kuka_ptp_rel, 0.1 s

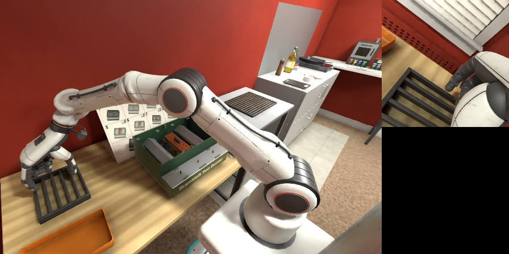R joints -28 52 61 -121 -64 115, 655 464 854, 0 1 -100, 1 100 1, 64, tips 21 8 177, 21 125 178, 9 62 106, -14 57 94, -31 55 85. Torso joints 459. Base. Camera 37 399 1401, 58 -58 -57, -67 -74 7

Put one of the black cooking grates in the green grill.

PTP_REL {A1 0.01, A2 0.43, A3 0.37, A4 0.17, A5 0.71, A6 -0.90}
GRIP(63.4)
